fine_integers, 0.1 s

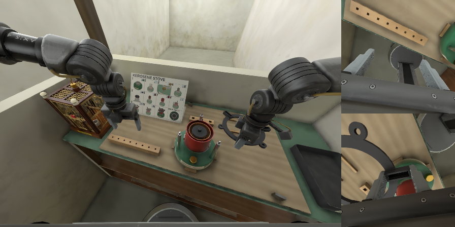R 384 -287 234, -2 0 -100, -82 57 2, 48. L 440 189 260, 0 0 -100, -8 -100 0, 97. Base. Head 0 45. Camera 132 0 652, 70 0 -71, 0 -100 0
38360,-28739,23426,14482,-27706,-171,4789,44041,18947,26016,31366,-1301,-49,9667,0,0,0,-20,7886

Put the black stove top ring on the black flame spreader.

38861,-26536,26010,15135,-27481,80,3778,44029,18912,26032,31364,-1301,-41,9667,0,1,3,-20,7886
